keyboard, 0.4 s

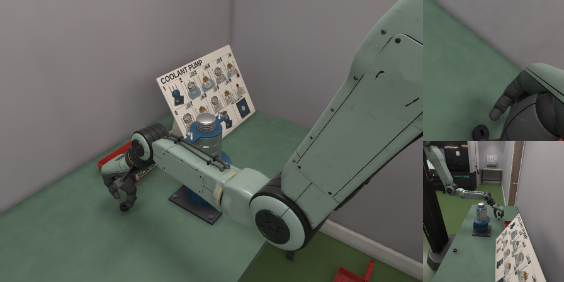R -238 630 614, 0 100 0, -81 0 58, 18, tips 20 30 148, 20 82 150, 8 53 90, -14 48 80. Camera 678, 1 58 82, 100 -1 0

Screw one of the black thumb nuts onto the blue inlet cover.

> f24
